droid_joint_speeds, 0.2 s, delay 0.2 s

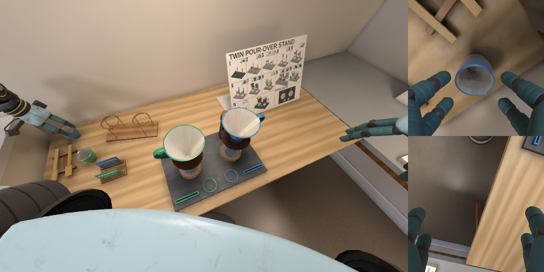R joints 93 90 -74 120 100 -106 -19, 362 -377 1022, 0 0 -100, 63 78 0, 112, tips 19 -66 131, 19 66 132, -19 66 132, -19 -66 131. L joints 122 101 -127 70 -86 74 49, 347 673 857, 20 -3 -98, 18 98 0, 57, tips 18 37 131, 19 -37 131, -19 -37 131, -19 37 131. Torso joints 655. Base. Head 12 57. Camera 120 15 1342, 53 11 -84, 20 -98 0

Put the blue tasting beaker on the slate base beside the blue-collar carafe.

[0.00, 0.00, 0.00, 0.00, 0.00, 0.00, 0.00, 0.00, 0.000, 0.000, 0.000, 0.000, 0.000, 0.000, 0.000, 0.000, 0.000, 0.000, 0.000, 0.000, -0.06, -0.03, -0.04, -0.01, 0.07, -0.09, -0.01, 0.49, 0.000, 0.000, 0.000, 0.000, 0.000, 0.000, 0.000, 0.000, 0.000, 0.000, 0.000, 0.000, 0.000, 0.000, 0.000, 0.00, 0.00, 0.00]
